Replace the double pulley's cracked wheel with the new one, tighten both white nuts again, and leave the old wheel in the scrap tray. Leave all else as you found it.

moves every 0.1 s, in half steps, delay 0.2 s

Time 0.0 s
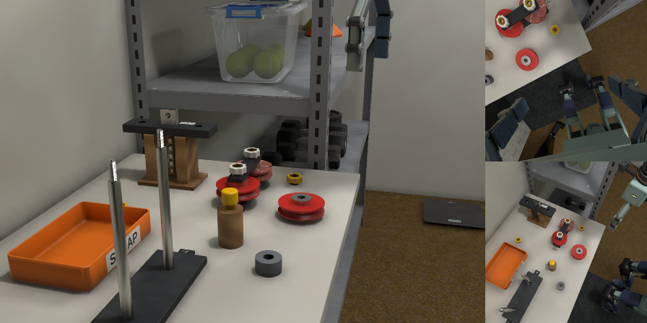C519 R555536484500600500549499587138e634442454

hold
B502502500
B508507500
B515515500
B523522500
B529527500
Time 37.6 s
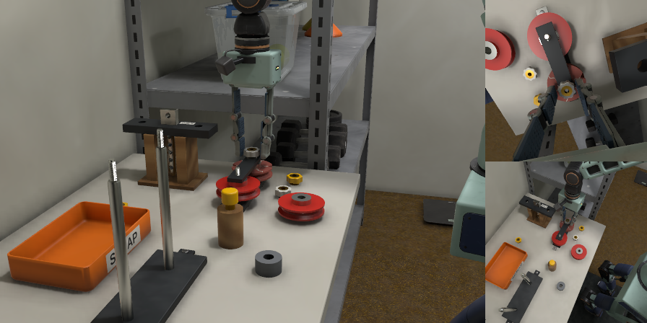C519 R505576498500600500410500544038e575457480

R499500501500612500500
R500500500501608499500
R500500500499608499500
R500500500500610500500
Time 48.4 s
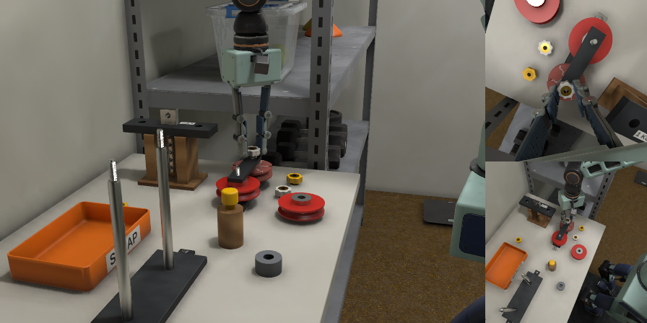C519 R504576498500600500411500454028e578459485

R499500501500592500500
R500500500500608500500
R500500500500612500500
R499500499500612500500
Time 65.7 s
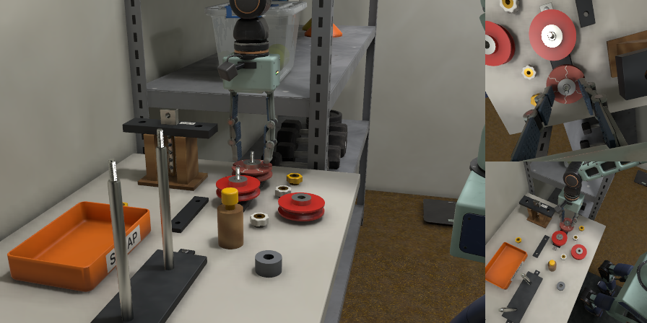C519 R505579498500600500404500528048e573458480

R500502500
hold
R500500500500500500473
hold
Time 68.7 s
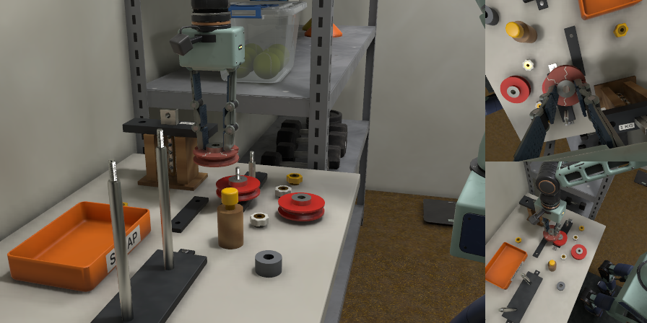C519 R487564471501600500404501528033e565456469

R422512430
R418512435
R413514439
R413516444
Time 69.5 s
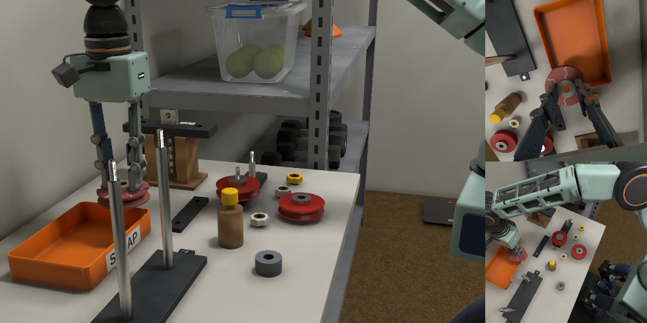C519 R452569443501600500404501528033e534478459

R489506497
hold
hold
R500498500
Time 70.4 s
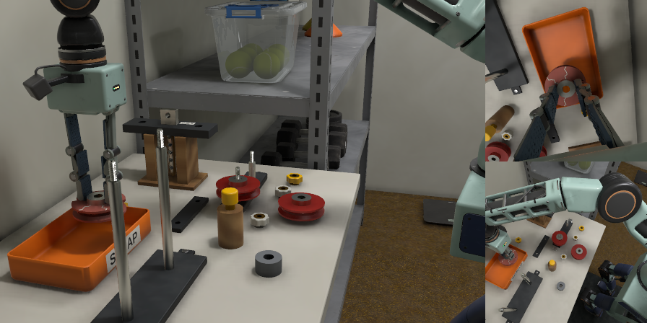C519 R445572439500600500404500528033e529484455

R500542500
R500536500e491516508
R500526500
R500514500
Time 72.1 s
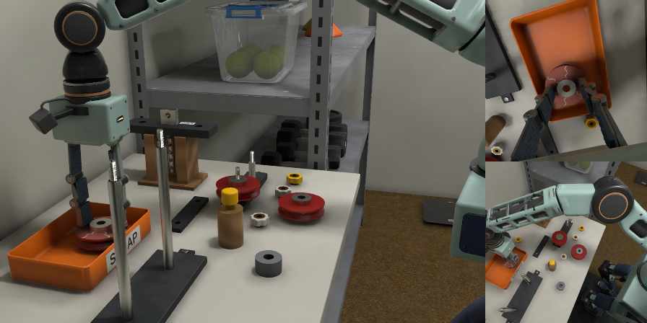C519 R445583439500600500404500528048e527488457

R587462526
R598472529
R603486532
R606494532
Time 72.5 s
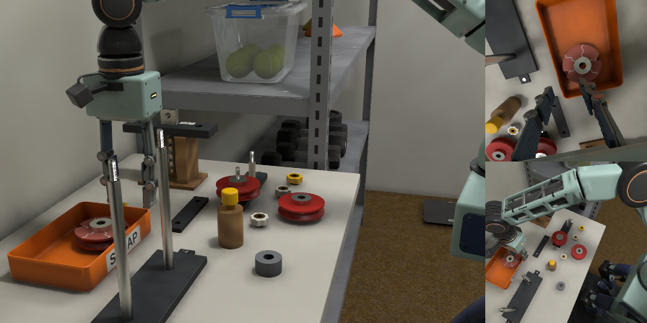C519 R460575444499600500404499528048e537475461

R606498532
R606500532
R608504534
R608506531
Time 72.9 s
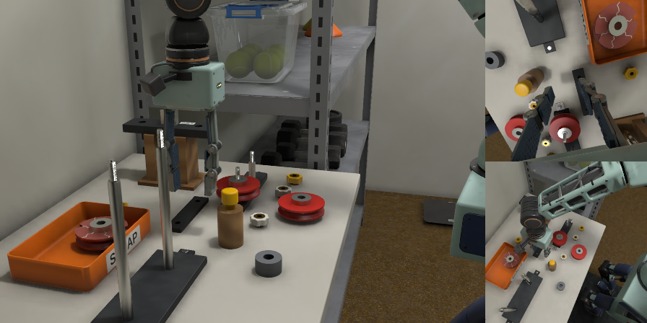C519 R483574451499600500404499528048e555460464

R606510532
R606512532
R601514532
R585514527
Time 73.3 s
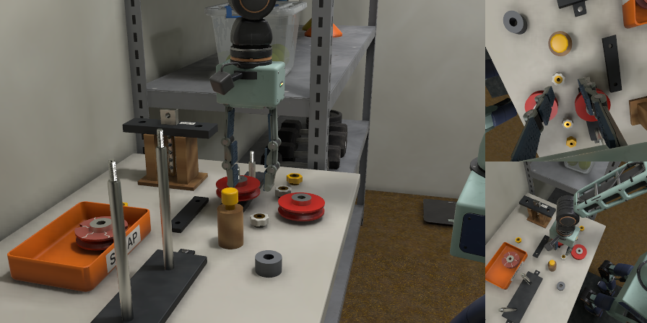C519 R506576458499600500404499528048e572451462

R564516519
R541514511
R522510507
hold
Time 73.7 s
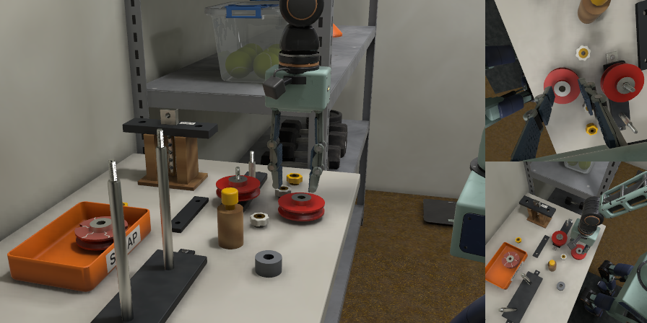C519 R523579463500600500404500528048e584446458

hold
hold
R500508500
R500516500
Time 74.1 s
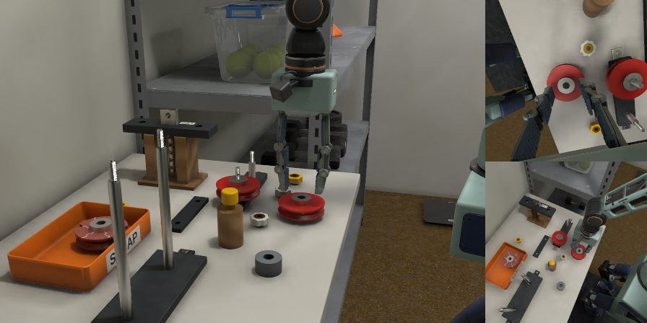C519 R525580463500600500404500528048e585445457

R500520500
R500518500
R500512500
R500506500
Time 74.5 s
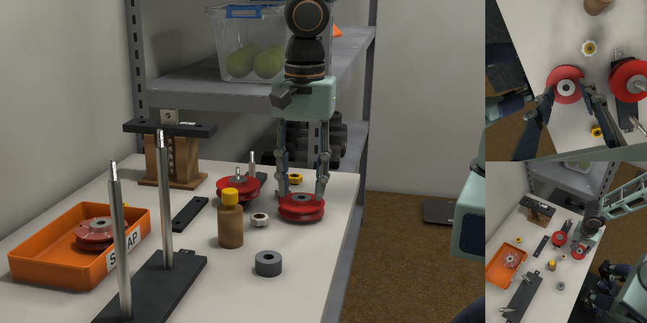C519 R525583463500600500404500528048e582446459

R500502500
hold
hold
R500500500500500500474
hold
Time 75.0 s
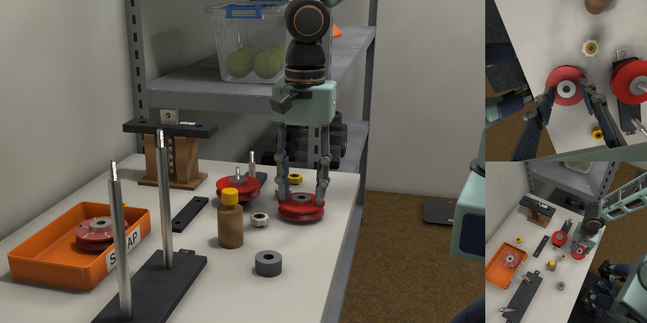C519 R525584463500600500404500528048e581447461

hold
hold
hold
hold
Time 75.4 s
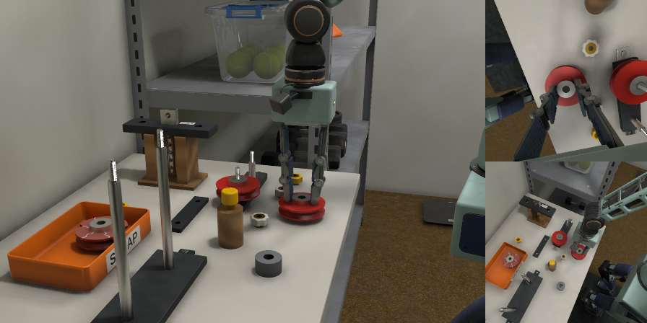C519 R525584463500600500404500528032e581447461

hold
hold
R497486506
R490472515
R479454536
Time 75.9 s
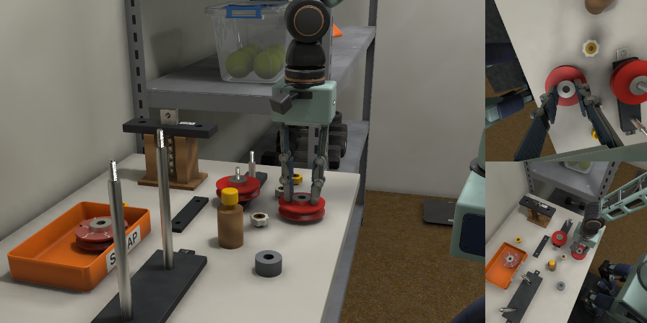C519 R525584463500600500404500528031e581447461

R468442557
R458438572
R452442580
R450448584
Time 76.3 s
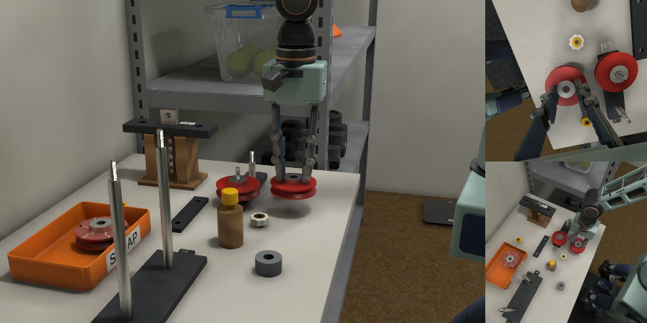C519 R521575470500600500404500528031e584446460

R451458586
R454474580e481524550
R462492565e478526547
R474506543
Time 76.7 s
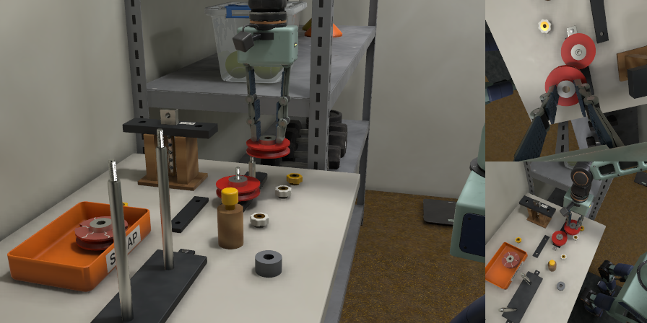C519 R510564488501600499404501528031e582449467

R488516519
hold
R499504499
hold
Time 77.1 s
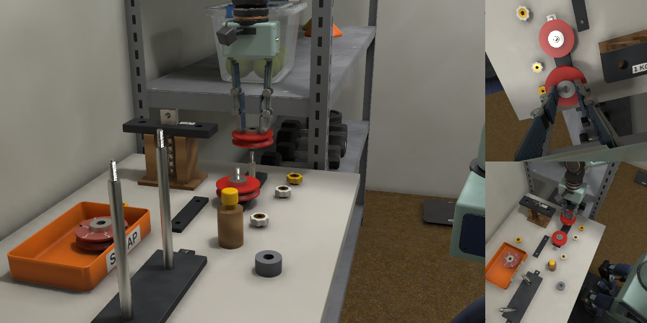C519 R505564499501600500404501528031e578454475

R500500500
hold
R500502500
R500506500
R500508500
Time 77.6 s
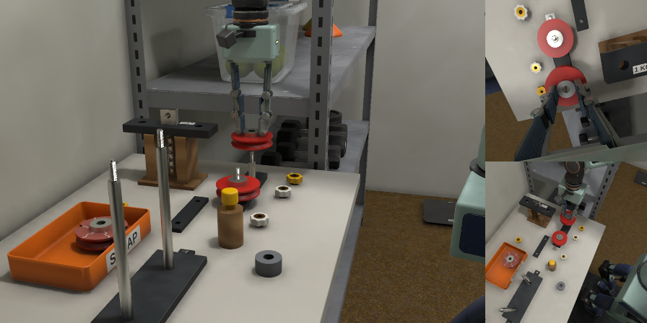C519 R504565498500600500404500528031e578454475

R500510500
R500510500
R500510500
R501510499
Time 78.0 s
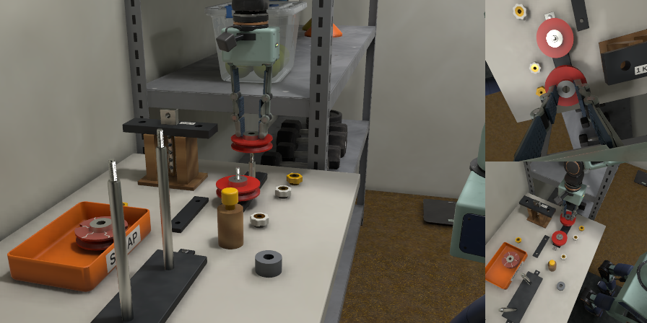C519 R504567498500600500404500528031e577454476

R501510499
R500510500
R499510501
R500512500
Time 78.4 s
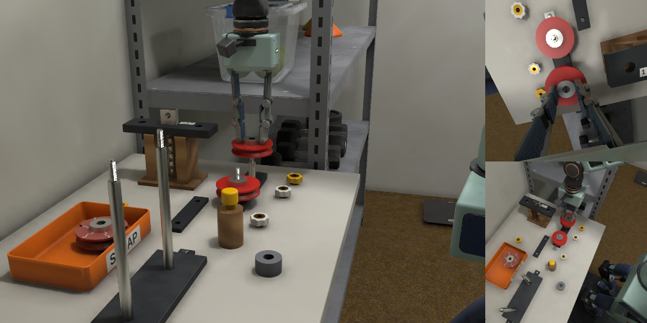C519 R505569498500600500404500528031e577455477

R500510500
R500510500
R500510500
R500510500
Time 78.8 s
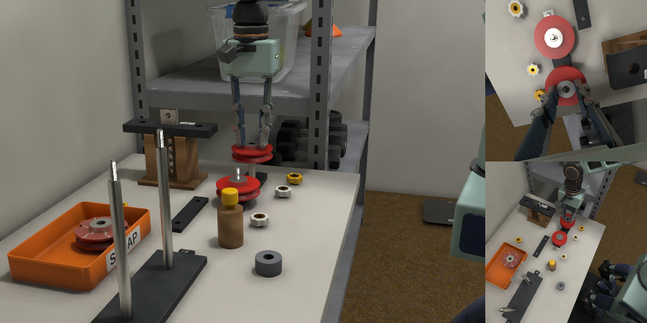C519 R504571498500600500404500528031e576455478

R500510500
R500510500
R500510500
R500510500
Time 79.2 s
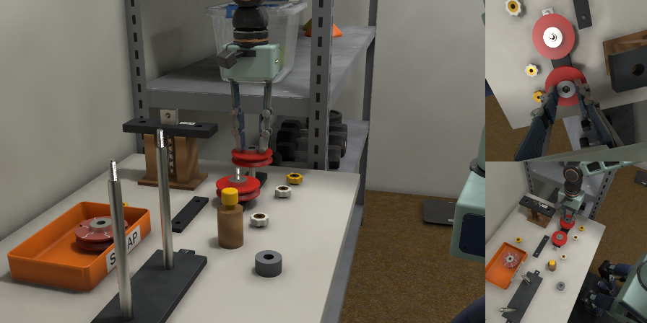C519 R504573498500600500404500528031e575456479

R501512499
R501512499
R500510500
R500510500
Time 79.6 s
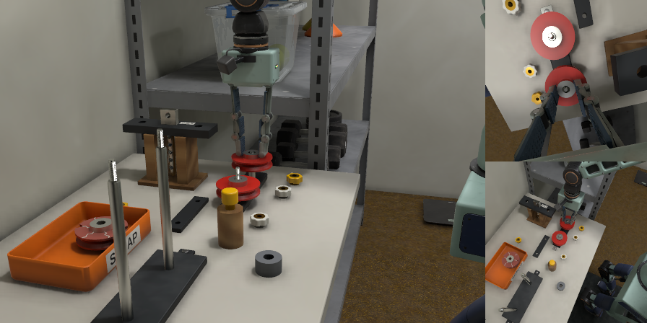C519 R504576498500600500404500528031e574457479

R500510500
R500510500
R500510500
R500510500
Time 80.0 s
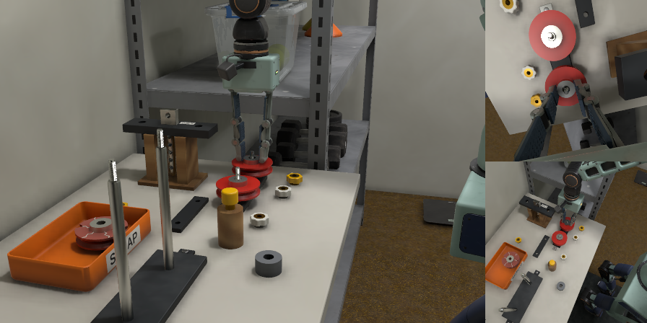C519 R504578498500600500404500528031e573458480

R500508500
R500506500
hold
hold
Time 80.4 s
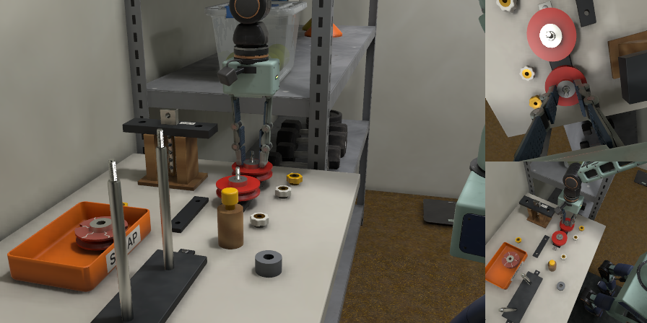C519 R504581498500600500404500528031e572459481

R500500500
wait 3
R500500500500500500516
R500502500
hold
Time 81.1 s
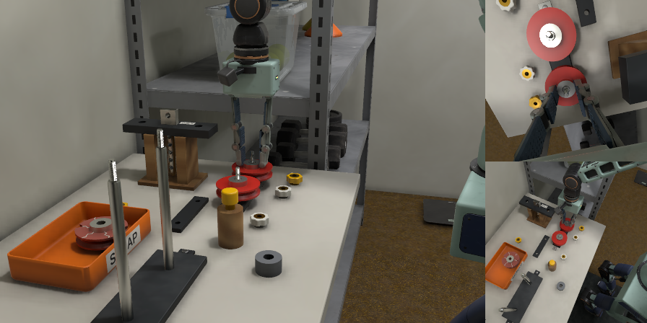C519 R504581498500600500404500528032e572459481

R500502500
R500496500
R500484500
R497466497500500500494
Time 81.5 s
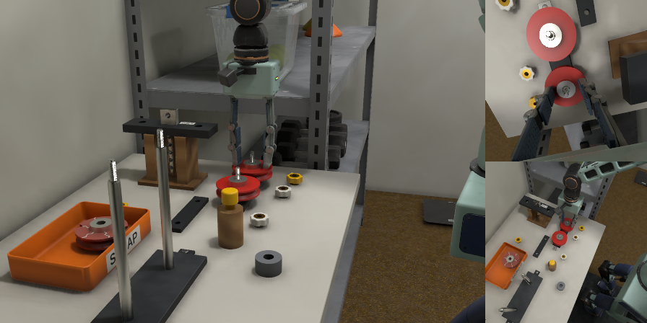C519 R505581498500600500404500528048e572459481

R492442491
R484428480
R470436462
R455460446
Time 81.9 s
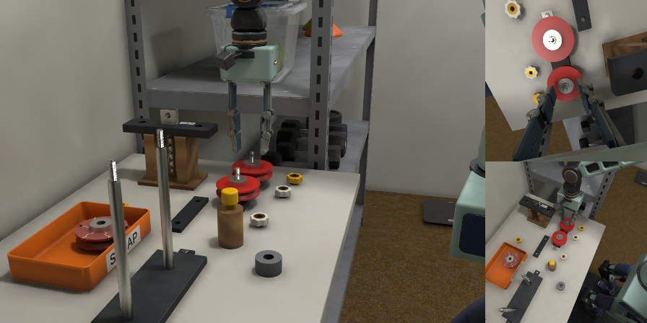C519 R503572497500600500404500528042e574456478

R443492433
R439522428
R440542430
R445552434
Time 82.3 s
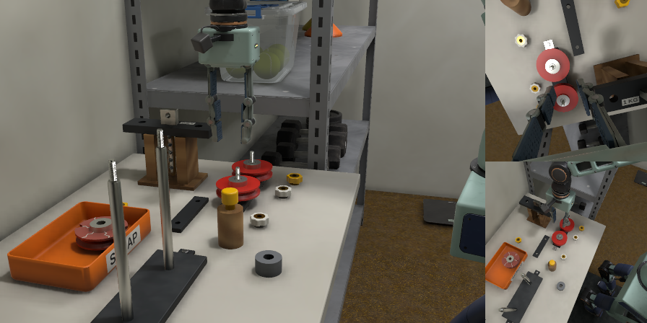C519 R495565487500600500404500528042e571455473

R451558439
R454560444
R462554456
R472544466
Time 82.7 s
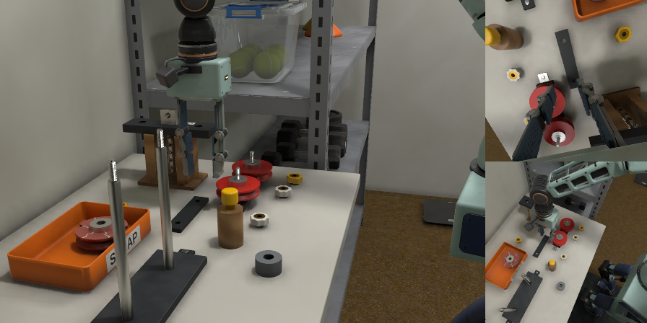C519 R481577471501600500404501528042e558462473

R484530480
R493518490
R497508497
hold
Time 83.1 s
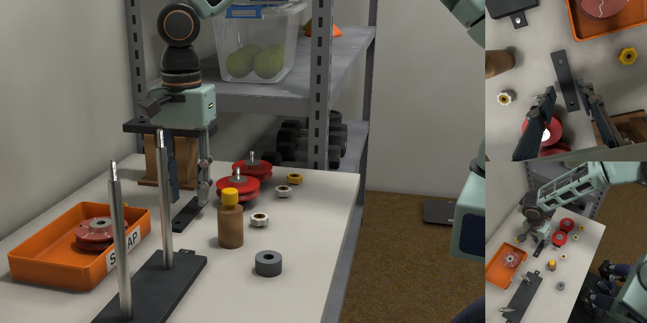C519 R476586465501600500404501528042e549468472

hold
R500508500
R500516500
R501518501
R500516500
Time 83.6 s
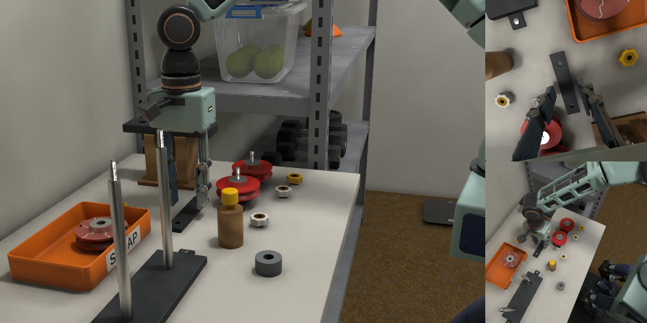C519 R476587464500600500404500528042e548469472

R500512500
R500508500
hold
hold
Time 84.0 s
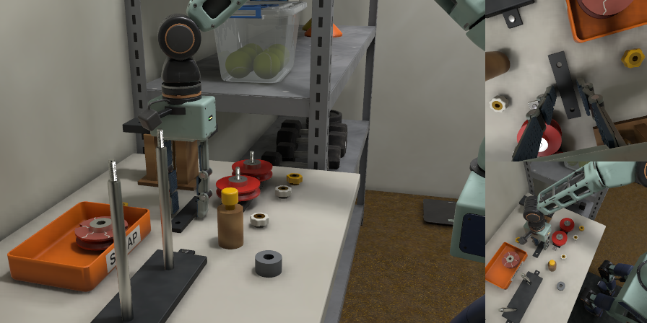C519 R476590464500600500404500528042e547470472

R500500500500500500475
hold
hold
hold
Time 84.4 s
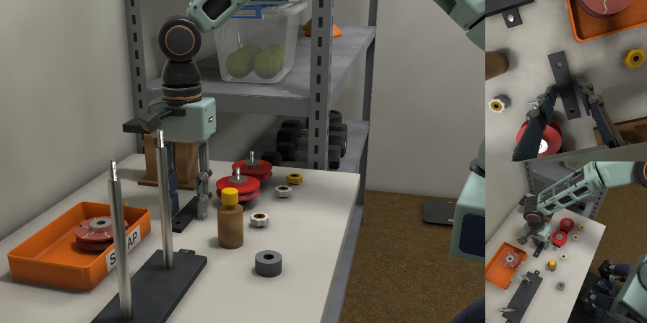C519 R476591464500600500404500528040e547470472

hold
hold
hold
hold
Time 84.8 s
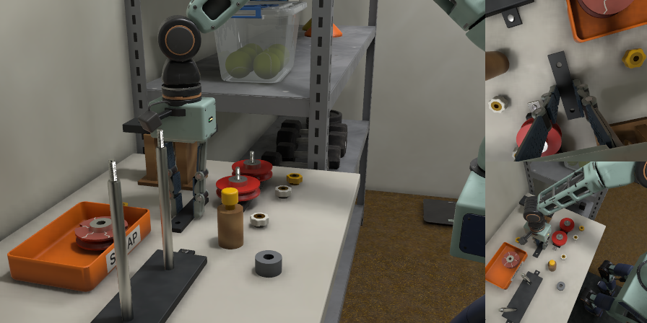C519 R476591464500600500404500528027e547470472

R501486501
R503468503
R511442509
R520420519
R540420537
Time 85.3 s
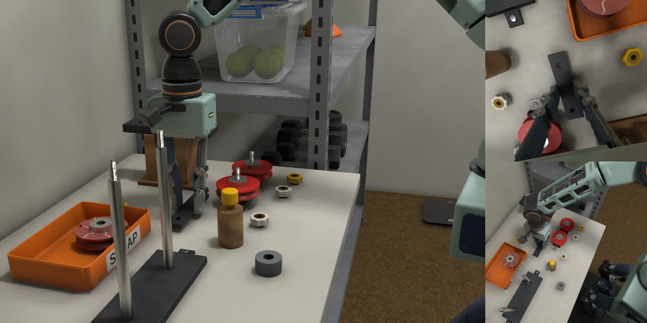C519 R476589465500600500404500528027e548469472

R556432552
R567454563
R572472566
R567492561
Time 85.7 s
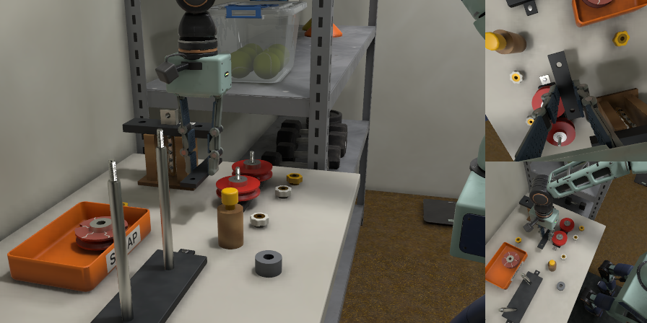C519 R484572472500600500404500528027e561460471

R556506552501500499500
R535512535
R520512519
R507508507
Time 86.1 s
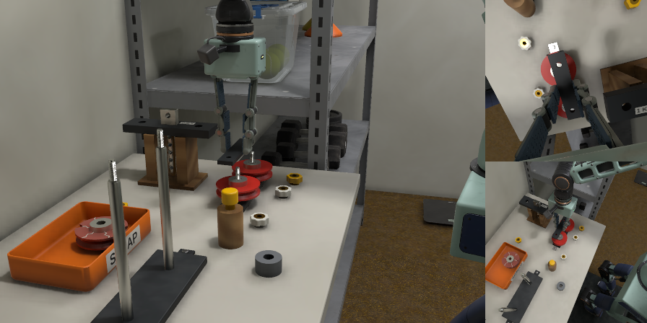C519 R497569484500600500404500528027e572454472

hold
R500498500
hold
hold
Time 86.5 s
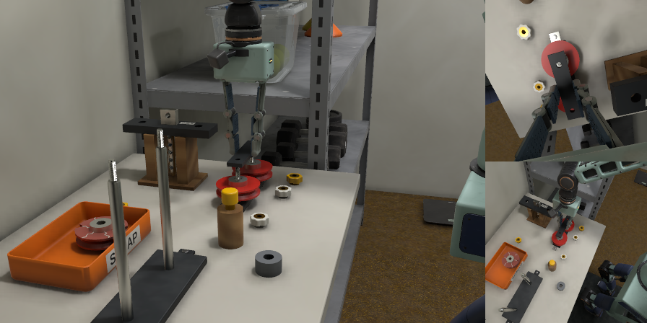C519 R501572488500600500404500528027e573454473

R500502500
R500504500
R500508500
R499510499
R499510499
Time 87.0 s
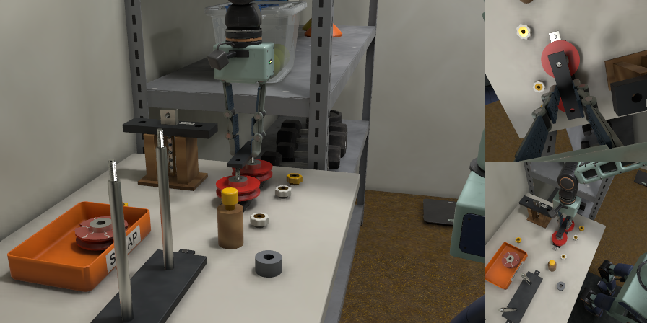C519 R501572488500600500404500528027e573454473

R500508500
R501508501
R501510501
R500510500
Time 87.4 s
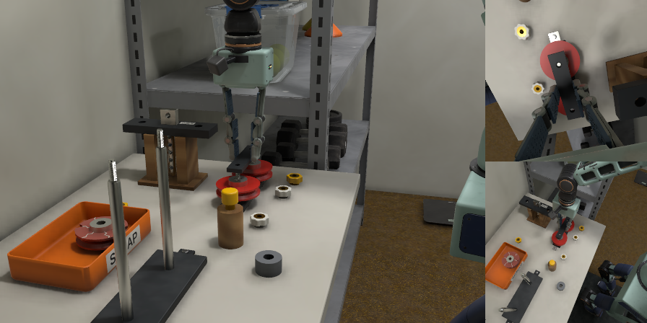C519 R501574487500600500404500528027e572455474

R501510499
R501508499
R500508500
R499508501
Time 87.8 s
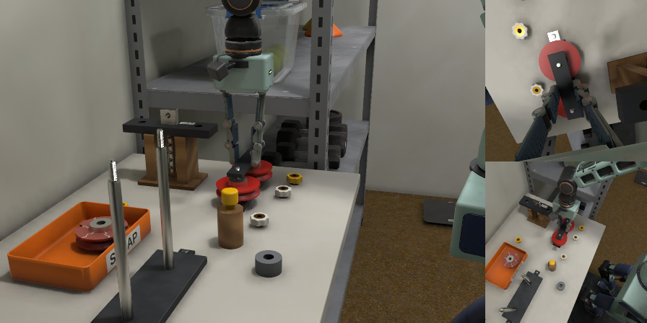C519 R501577487500600500404500528027e571456475

R500508500
R500504500
hold
hold
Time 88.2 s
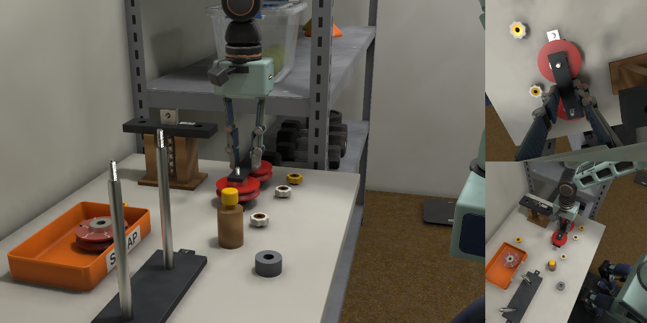C519 R501579488500600500404500528027e570457475

R500502500500500500514
hold
hold
hold
hold
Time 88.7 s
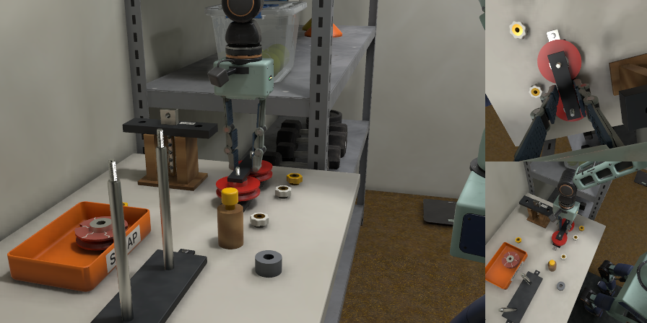C519 R501579488500600500404500528036e570457476

hold
R501492499500498500500
R500478497500492500500
R503462486500484500503
R506448468500478500500
